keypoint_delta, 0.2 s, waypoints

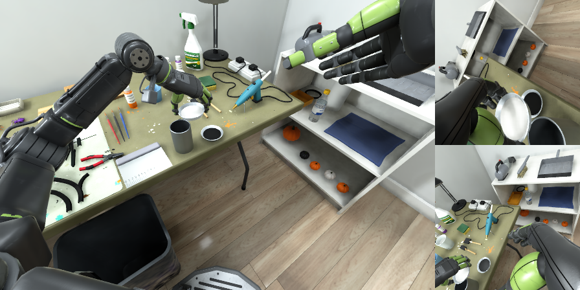R 134 108 264, -64 61 47, 71 23 66, 96, tips 15 -12 123, 21 106 124, 4 106 125, -13 107 122, -28 104 102. L -82 345 465, -7 96 27, -98 -1 -21, 75, tips 15 -2 125, 21 -92 126, 4 -93 125, -12 -88 122, -28 -90 109. Camera 493, 0 74 68, 100 0 0

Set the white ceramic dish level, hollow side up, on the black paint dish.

R500500500501500501500500501 L531521519519499514491498492t500489500i500508500m500503500r500502500l500501500
